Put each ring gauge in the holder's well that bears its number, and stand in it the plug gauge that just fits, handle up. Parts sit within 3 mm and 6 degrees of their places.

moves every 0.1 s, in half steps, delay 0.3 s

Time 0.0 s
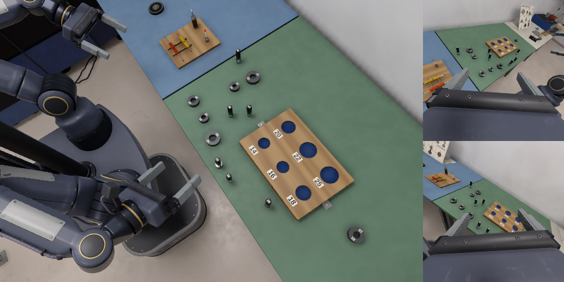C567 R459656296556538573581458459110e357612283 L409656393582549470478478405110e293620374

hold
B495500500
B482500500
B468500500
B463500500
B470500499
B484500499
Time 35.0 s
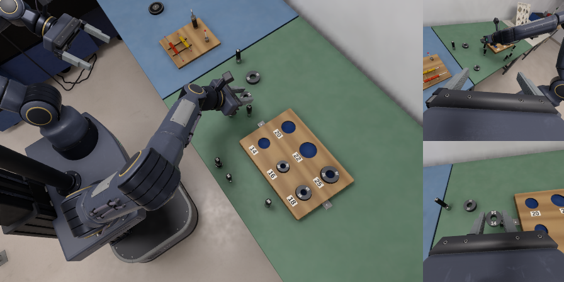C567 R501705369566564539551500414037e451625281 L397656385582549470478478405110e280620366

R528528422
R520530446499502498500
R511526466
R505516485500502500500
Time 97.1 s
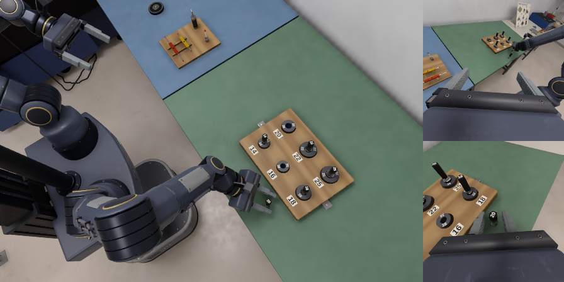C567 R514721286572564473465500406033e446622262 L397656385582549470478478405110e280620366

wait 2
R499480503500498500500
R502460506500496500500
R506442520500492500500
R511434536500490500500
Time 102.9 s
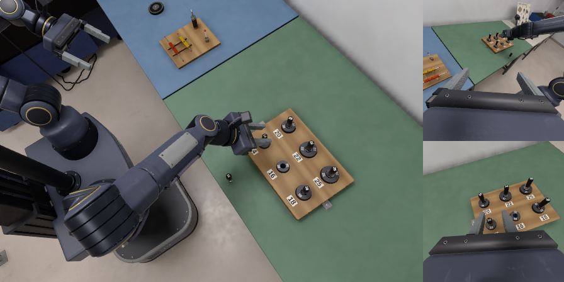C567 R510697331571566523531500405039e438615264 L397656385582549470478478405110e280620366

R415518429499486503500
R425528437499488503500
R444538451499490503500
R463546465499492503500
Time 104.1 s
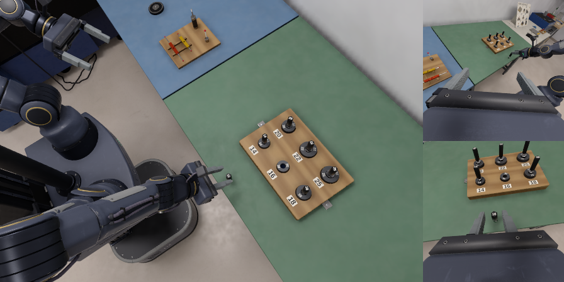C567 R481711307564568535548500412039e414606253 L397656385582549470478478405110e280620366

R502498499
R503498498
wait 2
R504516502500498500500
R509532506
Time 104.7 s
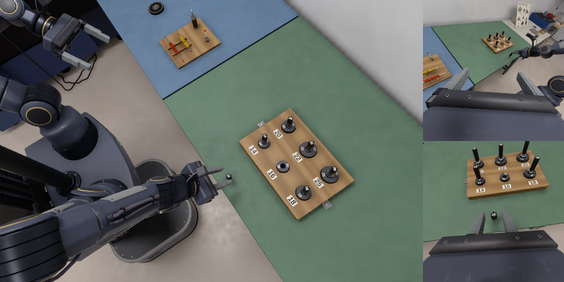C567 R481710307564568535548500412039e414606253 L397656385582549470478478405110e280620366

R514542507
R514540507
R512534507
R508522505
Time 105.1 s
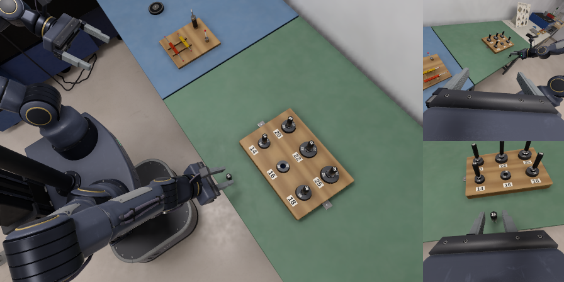C567 R482715308564568536549500413039e420608252 L397656385582549470478478405110e280620366

R504510502
hold
hold
R498500501500500500462
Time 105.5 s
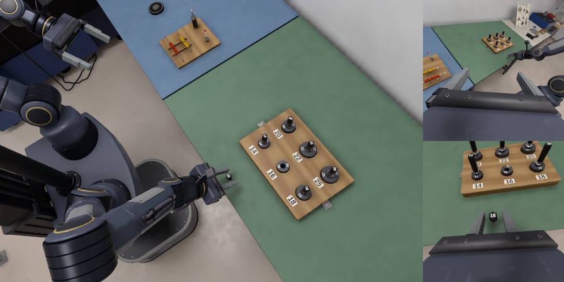C567 R485721309564568536549500413039e431614252 L397656385582549470478478405110e280620366

hold
hold
R499500498
hold
hold
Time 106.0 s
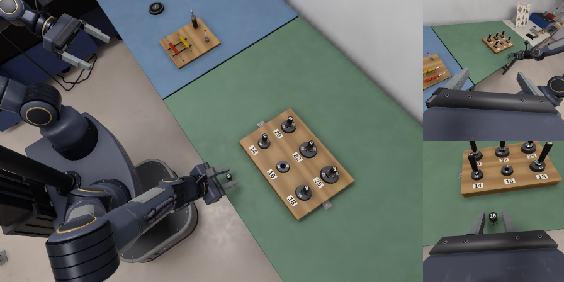C567 R485722309564568536549500413039e432614252 L397656385582549470478478405110e280620366

hold
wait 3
R500478500
R504458499500502500500
R517440503500506500500
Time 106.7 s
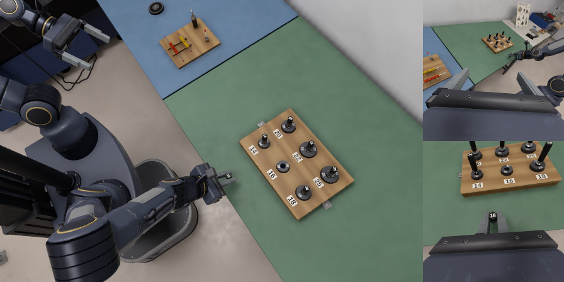C567 R485722309564568536549500413015e432614252 L397656385582549470478478405110e280620366

R535432506500510500500
R560436511500512500500
R579450515500516500500
R583472517500516500500
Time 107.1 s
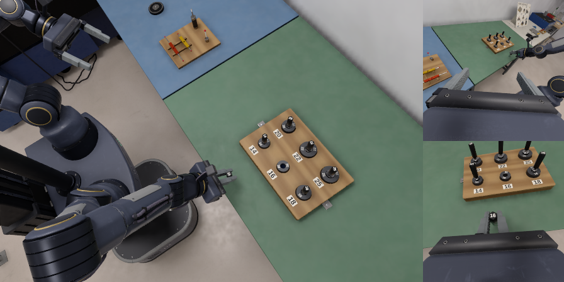C567 R487715309565568534547500412015e424610253 L397656385582549470478478405110e280620366

R579486515500514500500
R559496509499512498500
R542498506499508498500
R521498503500504500500
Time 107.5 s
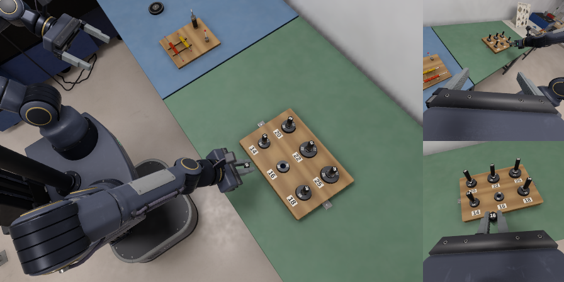C567 R502704312568568528538500407015e423608258 L397656385582549470478478405110e280620366

hold
hold
hold
hold
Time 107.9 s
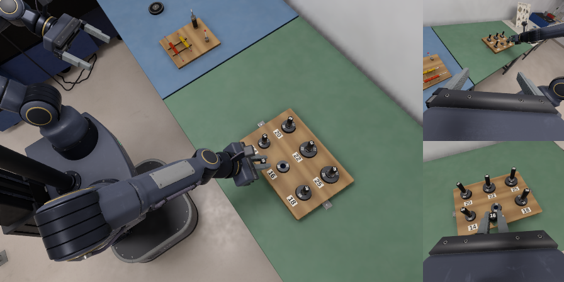C567 R512704314569568523532500405015e429609262 L397656385582549470478478405110e280620366

hold
R497498499
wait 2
R497500499
hold
R503500501
R521500503500502500500
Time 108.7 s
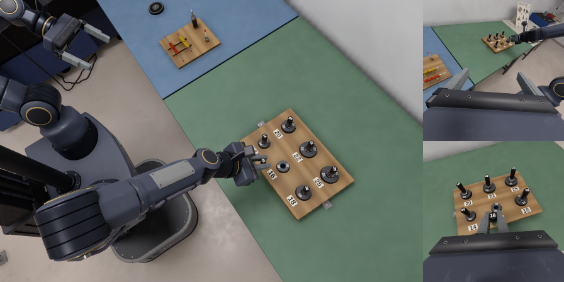C567 R511704314569568523532500405015e429609262 L397656385582549470478478405110e280620366

R542504509
R561514513500504500500
R569524515500506500500e557534522
R555532512
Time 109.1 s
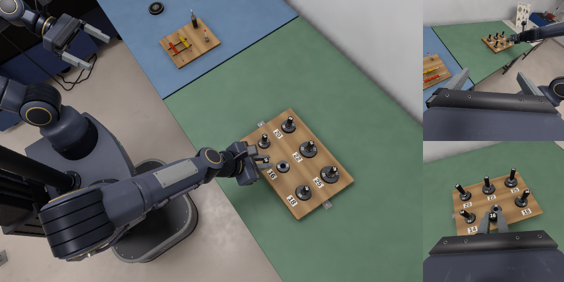C567 R514704314569568523531500405015e430610263 L397656385582549470478478405110e280620366

R532534505501504497500
R513528501501502497500
R503520501
R497516499
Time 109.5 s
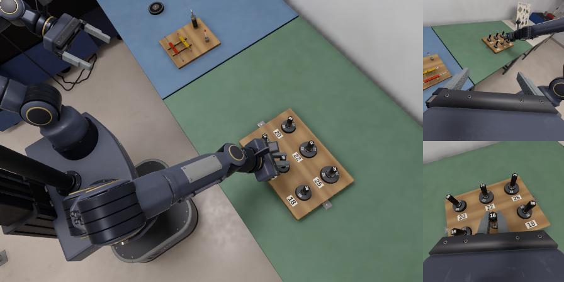C567 R527711317570568520528500404015e443618268 L397656385582549470478478405110e280620366

R497516499
R497516499
R497514499
R497508499
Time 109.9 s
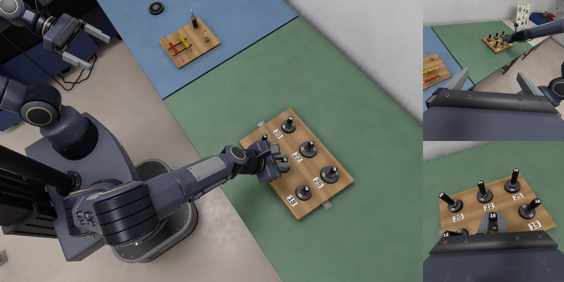C567 R528716317571568520527500404015e446620267 L397656385582549470478478405110e280620366

hold
hold
R497500499500500500515
hold
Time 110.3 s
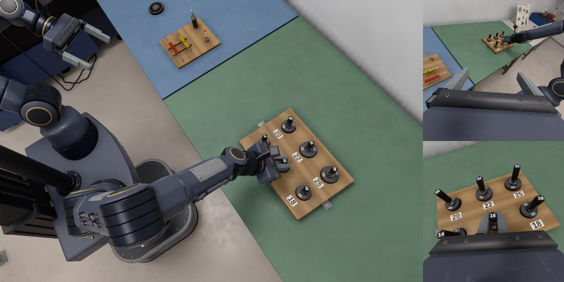C567 R528718317571568520528500404015e447622267 L397656385582549470478478405110e280620366

hold
R499500498
hold
hold
R494488499
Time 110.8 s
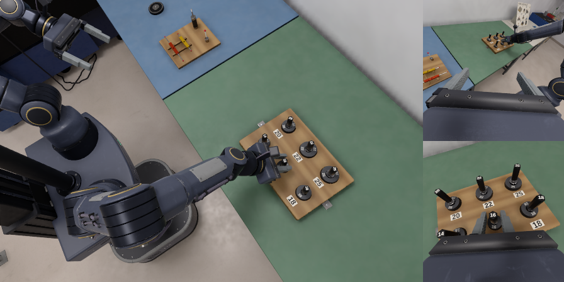C567 R528718317570568520528500404030e447622267 L397656385582549470478478405110e280620366

R489470498
R477448494500500500530
R459434489
R440428482
R425434477
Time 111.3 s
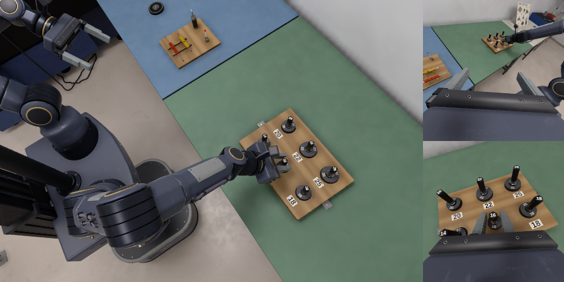C567 R526714317571568520527500404030e443618267 L397656385582549470478478405110e280620366

R420444476
R425458480
R439472483
R456482488
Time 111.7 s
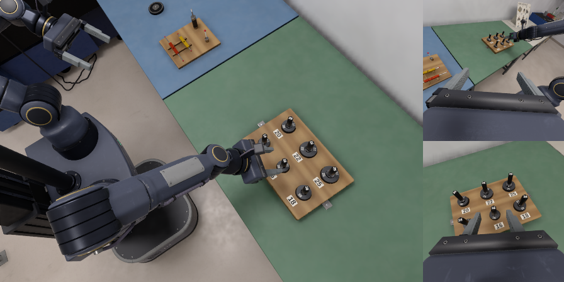C567 R515701314571568520528500404060e430610263 L397656385582549470478478405110e280620366

R476490492
R489496498
R497500499
hold
